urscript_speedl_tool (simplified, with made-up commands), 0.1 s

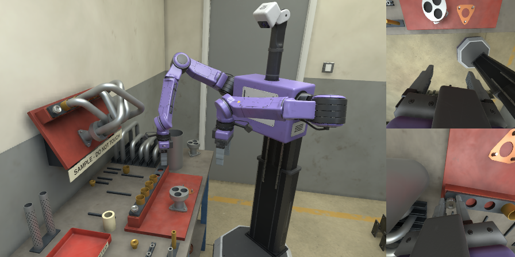R -136 630 1154, -1 100 -1, 18 0 -98, 26. L 129 472 912, 0 100 0, 38 0 92, 81. Base. Camera 1523, 1 36 93, 100 -2 0

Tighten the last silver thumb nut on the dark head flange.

right: speedl(in_tool([0.000, 0.000, 0.000, 0.00, 0.00, 0.00]), a=5)
right: rq_move(218)
left: speedl(in_tool([0.000, 0.000, 0.000, 0.00, 0.00, 0.00]), a=5)
left: rq_move(35)
set_base([0.000, 0.000, 0.00])
